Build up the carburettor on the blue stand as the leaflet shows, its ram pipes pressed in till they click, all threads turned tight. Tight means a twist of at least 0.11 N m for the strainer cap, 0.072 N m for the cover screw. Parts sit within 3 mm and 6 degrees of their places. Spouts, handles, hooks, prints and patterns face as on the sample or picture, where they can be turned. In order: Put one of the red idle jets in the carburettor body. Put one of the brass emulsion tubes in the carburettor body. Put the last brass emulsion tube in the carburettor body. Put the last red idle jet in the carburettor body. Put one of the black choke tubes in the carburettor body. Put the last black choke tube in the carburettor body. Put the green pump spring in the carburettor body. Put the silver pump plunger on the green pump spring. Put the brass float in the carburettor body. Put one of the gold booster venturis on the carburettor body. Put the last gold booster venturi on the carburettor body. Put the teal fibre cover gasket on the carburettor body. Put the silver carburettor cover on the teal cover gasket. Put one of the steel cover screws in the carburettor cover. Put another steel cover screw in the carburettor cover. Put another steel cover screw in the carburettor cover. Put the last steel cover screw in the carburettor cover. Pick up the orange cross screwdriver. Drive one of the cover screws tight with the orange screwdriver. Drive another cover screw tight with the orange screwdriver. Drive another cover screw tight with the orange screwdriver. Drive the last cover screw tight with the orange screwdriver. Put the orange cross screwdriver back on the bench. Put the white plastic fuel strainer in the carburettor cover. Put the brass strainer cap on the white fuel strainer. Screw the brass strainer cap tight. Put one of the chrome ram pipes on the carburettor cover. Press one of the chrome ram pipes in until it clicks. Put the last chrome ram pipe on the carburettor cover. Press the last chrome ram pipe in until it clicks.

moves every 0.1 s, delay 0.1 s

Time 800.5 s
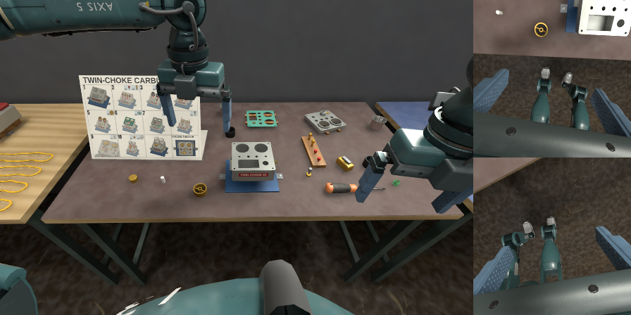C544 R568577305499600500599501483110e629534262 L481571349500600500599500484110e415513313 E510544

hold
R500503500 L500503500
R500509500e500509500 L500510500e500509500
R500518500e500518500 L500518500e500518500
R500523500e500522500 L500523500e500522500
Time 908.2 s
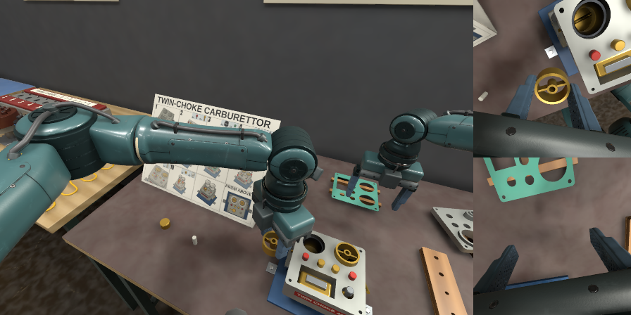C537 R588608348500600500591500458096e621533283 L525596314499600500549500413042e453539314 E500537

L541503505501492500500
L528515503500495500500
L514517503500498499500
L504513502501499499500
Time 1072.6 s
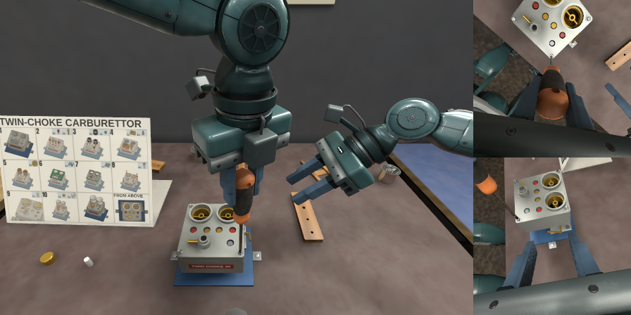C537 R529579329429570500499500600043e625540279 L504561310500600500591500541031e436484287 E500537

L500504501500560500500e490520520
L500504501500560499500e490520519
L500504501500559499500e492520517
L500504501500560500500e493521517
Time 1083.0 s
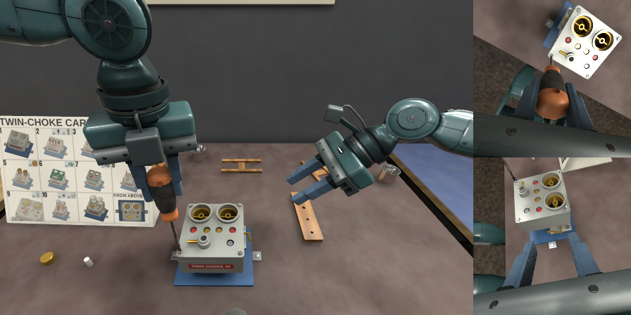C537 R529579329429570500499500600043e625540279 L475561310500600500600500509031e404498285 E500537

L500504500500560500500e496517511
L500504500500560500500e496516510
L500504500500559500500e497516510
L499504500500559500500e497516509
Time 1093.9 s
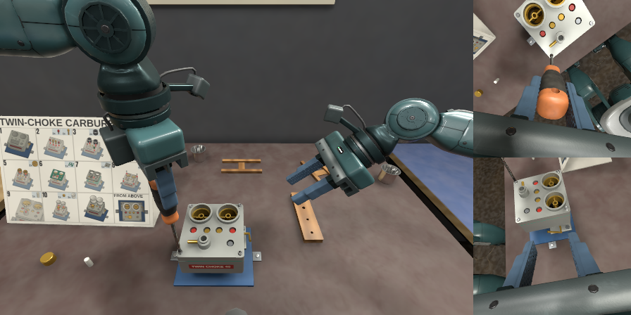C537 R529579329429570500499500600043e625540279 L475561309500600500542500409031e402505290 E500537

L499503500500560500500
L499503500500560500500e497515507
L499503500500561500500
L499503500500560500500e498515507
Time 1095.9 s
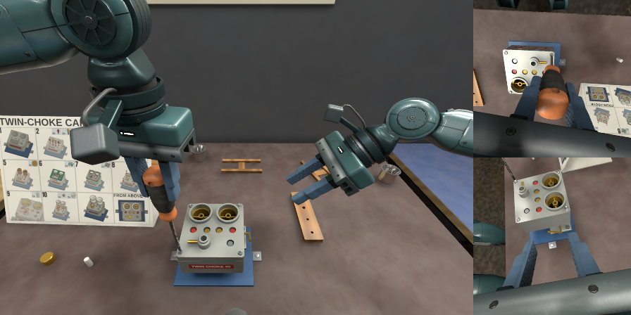C537 R529579329429570499499500600043e625540279 L474560309500600500400500496031e401516295 E500537

L501499500500442500500e501485493
L501500500500441500500
L501500500500442500500
L501500500500441500500e502485493
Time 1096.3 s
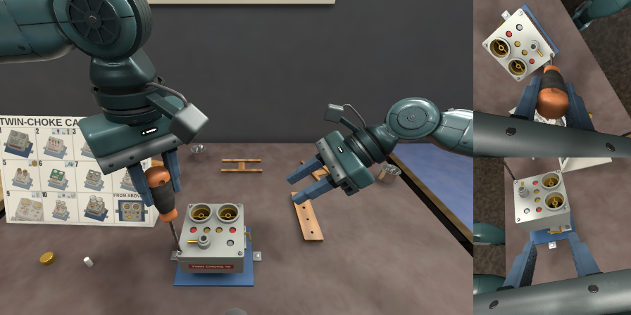C537 R529579329429570499499500600043e625540279 L474560309500600500441500419031e401510292 E500537

L501499501500441500500
L501499501500441500500e503485492
L500500501500442500500
L500500501500441500500e503485491
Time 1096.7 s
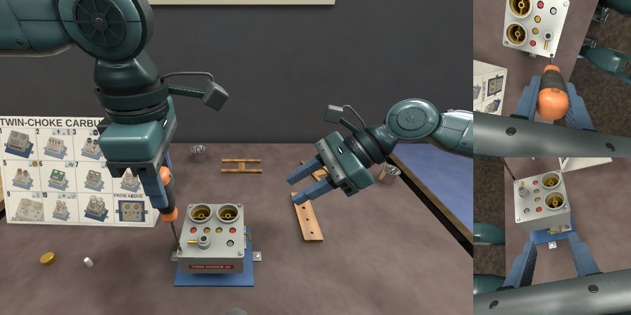C537 R529579329429570499499500600043e625540279 L475560309500600500526500403031e402504289 E500537

L500500500500441500500
L500500500500441500500e505484490
L500500501500442500500
L499499501500442500500e506484488
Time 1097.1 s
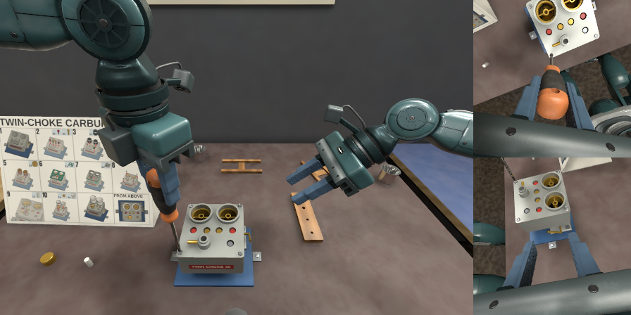C537 R529579329429570499499500600043e625540279 L475560309500600500592500460031e404497285 E500537

L499499500500441500500
L499499500500444500500
L499500500500454500500e507486490
L499501500500466500500
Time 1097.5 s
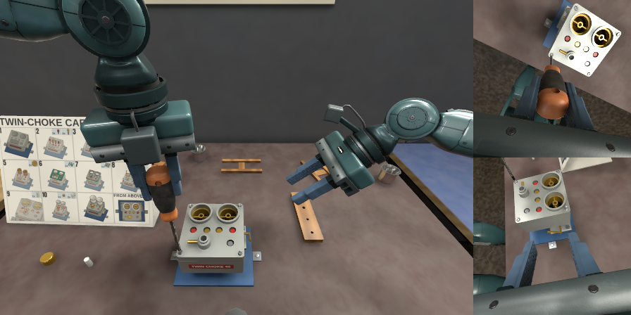C537 R529579329429570499499500600043e625539279 L474560309501600500590500543031e407490280 E500537

L500504500500482501500
L500507500
L500505500500499500500
hold
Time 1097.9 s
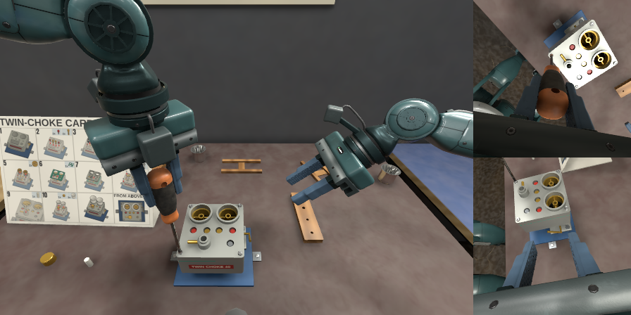C537 R529579329429570499499500600043e625540279 L474561310500600500578500563031e408489279 E500537

hold
L500504500500526500500
L500504500500551500500e493516512
L500504500499558500500e493517512
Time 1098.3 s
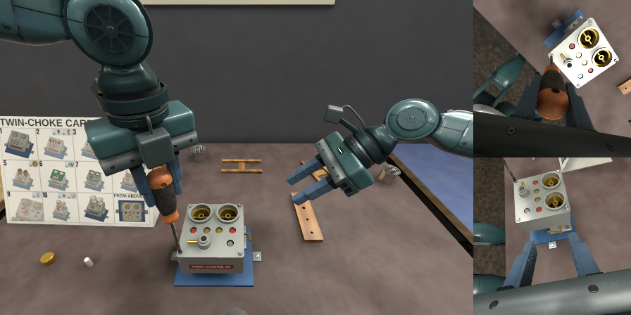C537 R529579329429570500499500600043e625540279 L474561310500600500591500541031e406492281 E500537

L500504500499559500500e494518513
L500504500500560500500e494518513
L500504499500561500500e495518512
L500504500500560500500e496517511
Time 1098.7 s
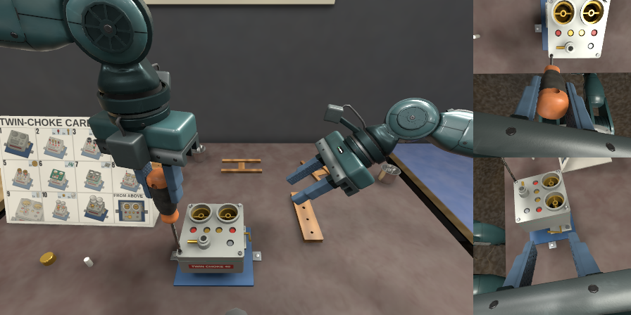C537 R529579329429570500499500600043e625540279 L475561309500600500589500455031e404499286 E500537

L500504500499560500500e496517511
L499504500500560500500e496517510
L499504499500560500500e496516508
L499504500500560500500e497516508
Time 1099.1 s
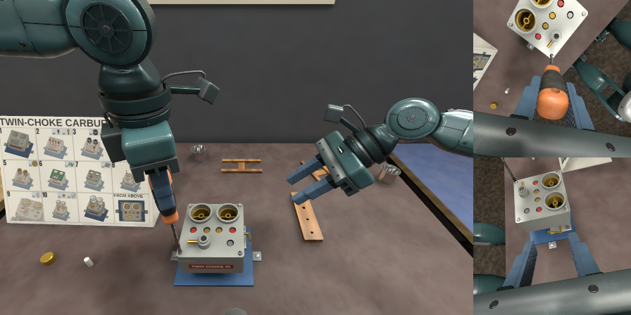C537 R529579329429570500499500600043e625540279 L475561309500600500521500402031e402506290 E500537

L499504500500560500500e497516508
L499504500500560500500e497516508
L499504500500560500500e497515507
L498504501500560500500e498516507
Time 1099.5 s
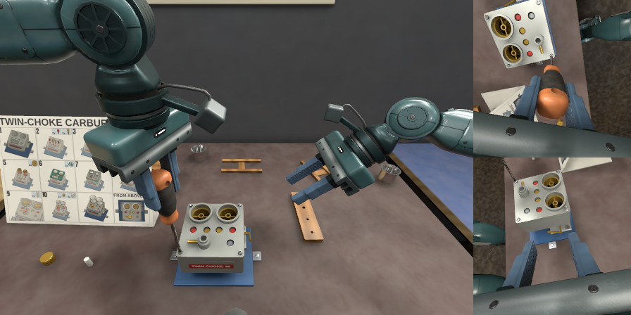C537 R529579329429570500499500600043e625540279 L475561309499600500437500422031e402511293 E500537

L498504501500560500500e498515506
L498504501500560500500e498515506
L499504501500560500500e499515506
L499504501500560500500e500515506
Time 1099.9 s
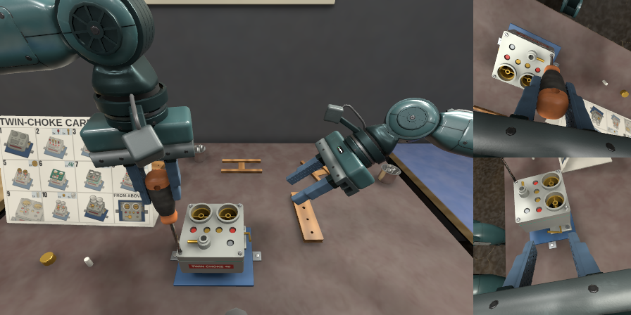C537 R529579329429570500499500600043e625540279 L474562309500600500400500501031e401517296 E500537

L499504501500559500500e499514505
L499504501500547500500
L499503501500534500500
L500499501500519500500
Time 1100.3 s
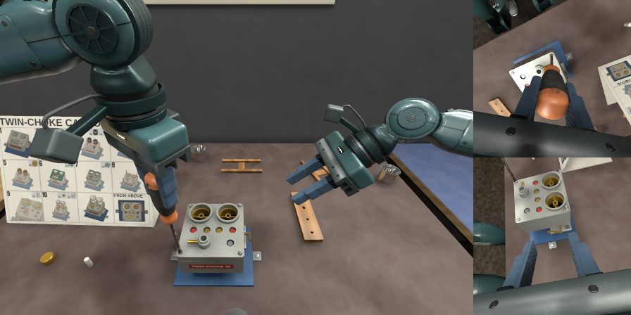C537 R529579329429570500499500600043e625540279 L474561309500600500429500570031e401522298 E500537

L500496501500503500500
L500495500500477500500
L500498499500453500500e499487494
L500500499500443500500
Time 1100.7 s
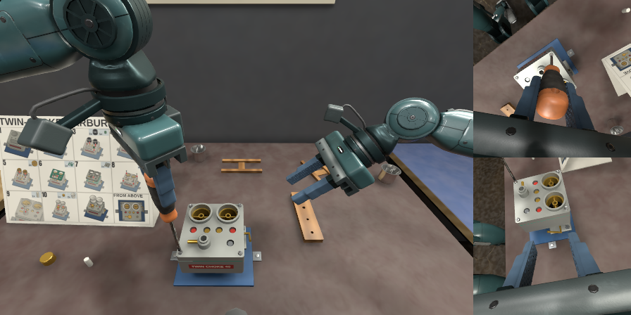C537 R529579329429570499499500600043e625540279 L474560309500600500419500559031e401519297 E500537

L500499500500441500500
L501499500500442500500e500486494
L501500500500441500500
L501500499500441500500e501485493
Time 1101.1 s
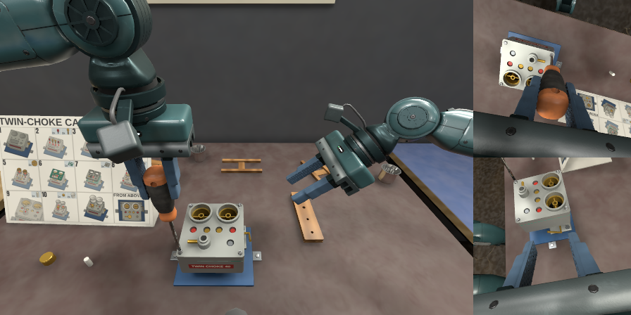C537 R529579329429570499499500600043e625539279 L474560309500600500403500474031e401514294 E500537

L501500499500441500500
L501500500500441500500
L501500500500441500500e502486493
L501500501500441500500
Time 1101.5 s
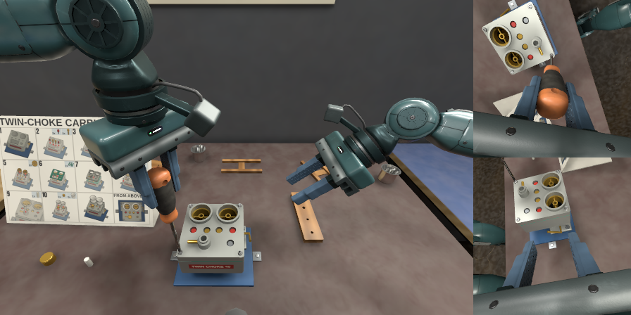C537 R529579329429570499499500600043e625540279 L475560309500600500460500408031e402508291 E500537

L500499501500441501500e503484491
L500500501500441500500
L501500501500442500500e503485491
L500500500500442500500
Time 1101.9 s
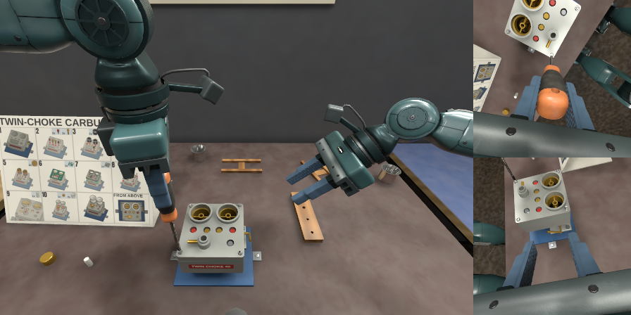C537 R529579329429570499499500600043e625539279 L475560309500600500547500412031e403501287 E500537

L500499501500441500500e504484490
L499500501500442500500
L499500501500442500500e506484488
L499500500500441500500
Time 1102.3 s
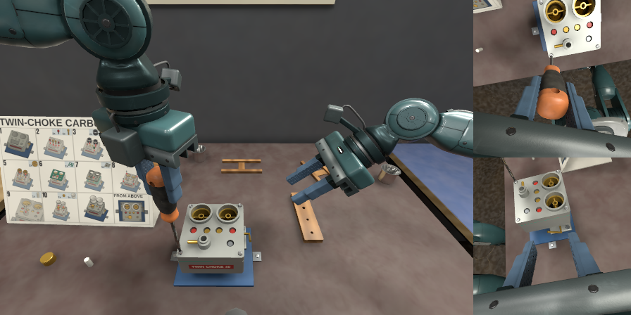C537 R529579329429570499499500600043e625540279 L475561309500600499598500482031e405494283 E500537

L500499500500443500500
L499500500500453501500e508485489
L499501500500467501500
L500503500501483500500
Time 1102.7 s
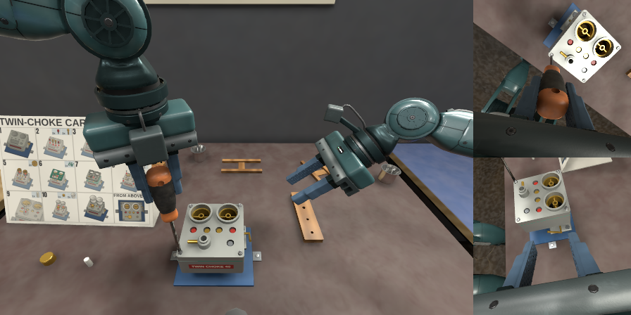C537 R529579329429570499499500600043e625540279 L474560310500600499583500555031e408488278 E500537

L500507500
L500505500500499500500
hold
hold
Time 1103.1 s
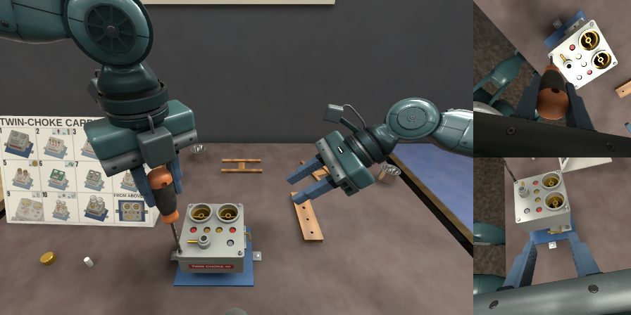C537 R529579329429570500499500600043e625540279 L474561310500600500577500564031e408488278 E500537

L500504500499526500500
L500504500499551500500e492516513
L500504500499559500500e492517513
L500504499500560500500e492518513
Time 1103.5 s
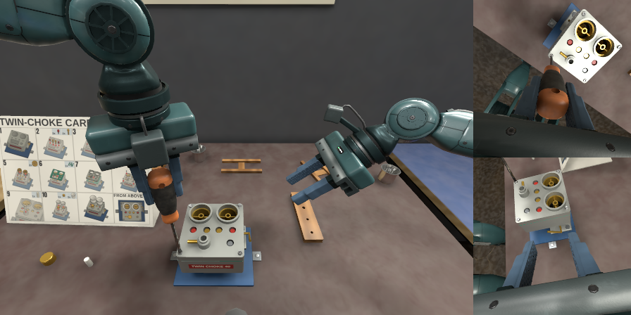C537 R529579329429570499499500600043e625540279 L475561310500600500598500521031e406493282 E500537

L500504499500560500500e493518513
L500504500499560500500e494518512
L500504500499560500500e495517511
L500504499500559500500e495517510
